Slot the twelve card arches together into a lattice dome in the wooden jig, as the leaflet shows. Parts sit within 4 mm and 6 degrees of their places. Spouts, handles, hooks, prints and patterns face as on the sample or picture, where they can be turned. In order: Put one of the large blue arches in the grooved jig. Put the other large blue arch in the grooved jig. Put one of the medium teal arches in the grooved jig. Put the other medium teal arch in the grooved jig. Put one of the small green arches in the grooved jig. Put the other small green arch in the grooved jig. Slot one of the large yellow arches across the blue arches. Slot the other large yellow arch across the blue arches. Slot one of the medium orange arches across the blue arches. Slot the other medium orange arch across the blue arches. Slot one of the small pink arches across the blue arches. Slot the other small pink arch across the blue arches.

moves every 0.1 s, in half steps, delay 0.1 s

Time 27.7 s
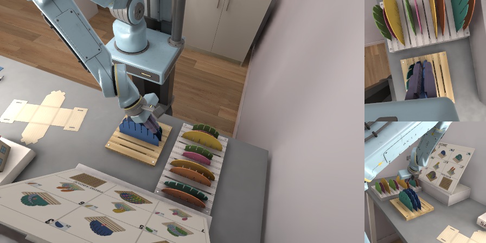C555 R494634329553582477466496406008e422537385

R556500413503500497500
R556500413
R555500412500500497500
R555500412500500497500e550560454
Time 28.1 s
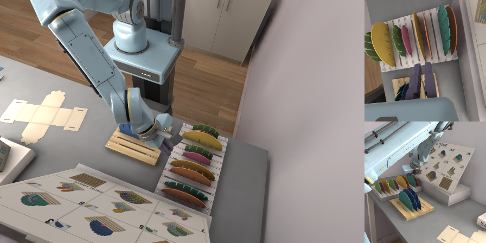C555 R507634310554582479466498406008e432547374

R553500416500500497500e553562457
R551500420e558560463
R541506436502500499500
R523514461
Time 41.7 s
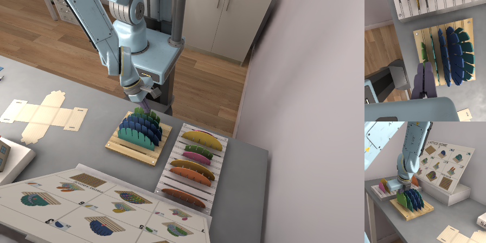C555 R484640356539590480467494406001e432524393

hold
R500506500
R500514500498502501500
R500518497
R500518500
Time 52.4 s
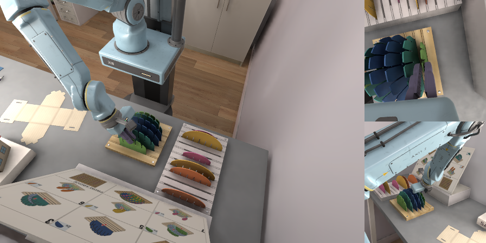C555 R473648328551583476466493406008e410547384

R500478497
R500472500
R498464501
R503458500501500502500
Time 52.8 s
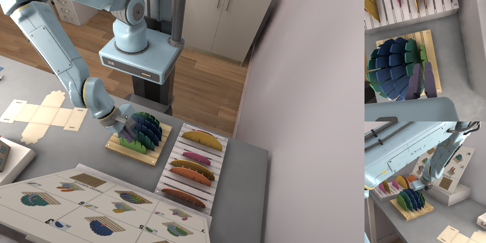C555 R473644328550583476466493406008e410544385

R514454501503500503500
R531456503503500507500e542460510
R556470506506500513500
R580484510510500518500
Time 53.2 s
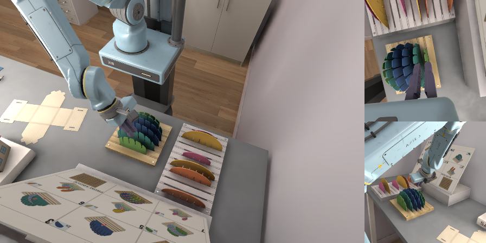C555 R476634328548585477466494406008e415537389

R591494511509500521500e622466486
R588500511510500522500e621476487
R588502511512500524500e626484490
R590502512513502526500e624492494
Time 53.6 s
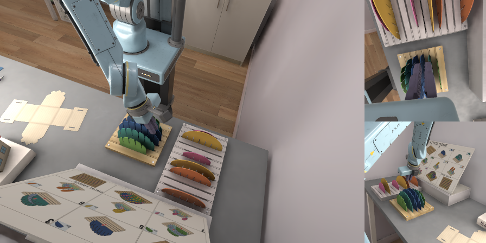C555 R494632330535592483467495406008e440529386

R590502512511502527500
R591500511510500525500
R595500513512500524500
R593502512510500522500
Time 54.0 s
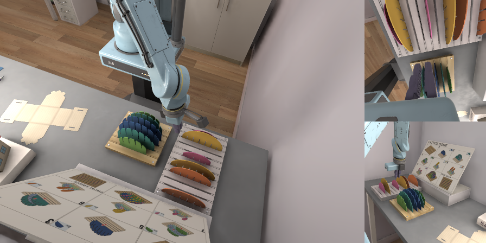C555 R514632332516598491467497406008e466529385

R586510510508500519500
R579518508508500516500e575542491
R551524505506500511500e547536488
R524526504501500504500e525524490
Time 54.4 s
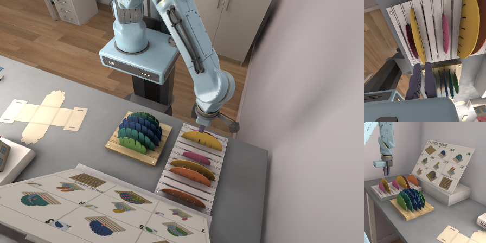C555 R533634334501600498467499406008e486537384

R507518502
R503508500500500500500
hold
hold
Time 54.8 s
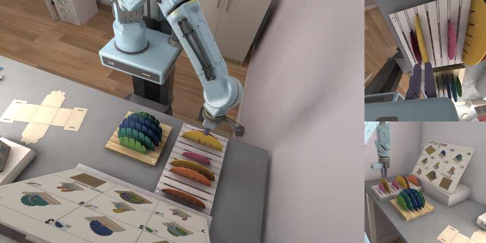C555 R536638335499600499466499406008e489540383

R498514501
R498526501
R500526500
R500516500
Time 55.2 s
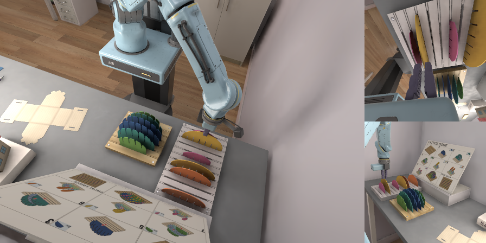C555 R536641335499600499467499406008e490541382

R500510500
R500508500
R500506500
R500504500500500500492
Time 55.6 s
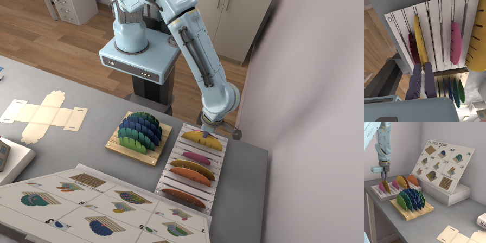C555 R536643335499600499467499406008e490543381

hold
hold
hold
hold
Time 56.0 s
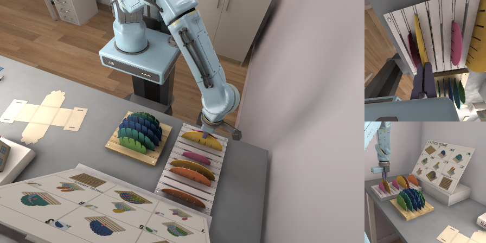C555 R536644335499600499466499406001e491543381

hold
R500498500
R500492500
R500484500
R500474500
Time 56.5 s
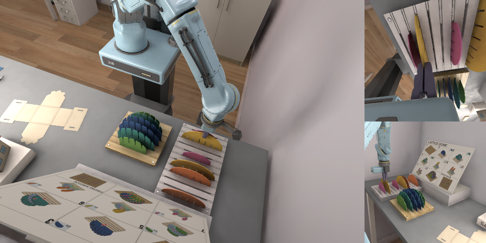C555 R536643335499600499467499406001e490543381

R497466500500498500500
R488452504500490500500
R478442508500476500500
R464430513500462500500
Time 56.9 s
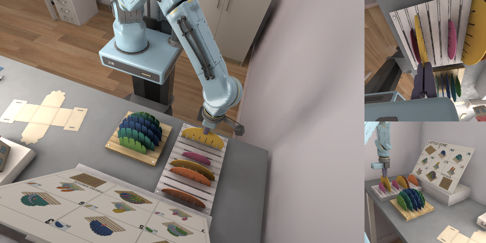C555 R535636335499600499470499405001e488538383

R451428516501452502500
R441434517501444502500e436454523
R436448513500442500500
R432464509500444500500
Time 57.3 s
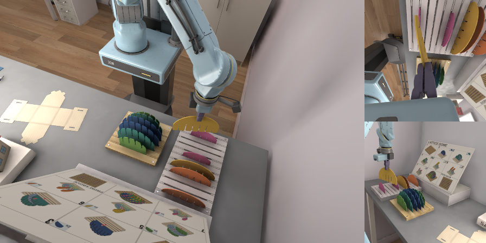C555 R525621338499600499504499400001e477528389

R429474508500444500500
R428484507501442502500
R427490505501442502500
R424494505500442500500
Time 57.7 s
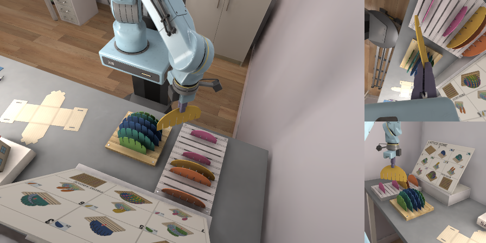C555 R510615340499600499546500411001e464521393

R420496503500442500500
R414498503500444500500e435492512
R413500504501446502500e433494513
R413500504501450502500
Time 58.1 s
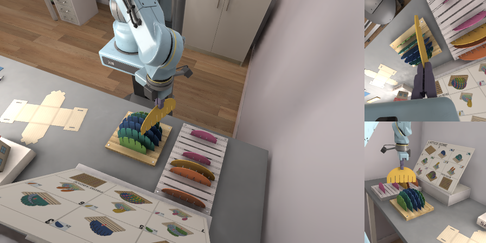C555 R493614341499600500579500438001e451519396

R423502503500460500500
R446508503500476500500
R467514501500488500500
hold
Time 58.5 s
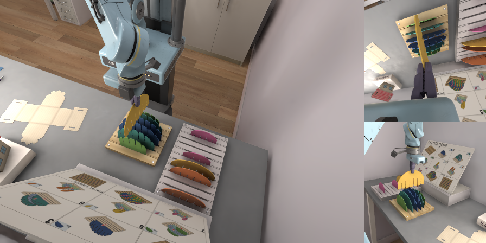C555 R476614342499600500593501464001e440518399

R497504500
hold
hold
R502508499
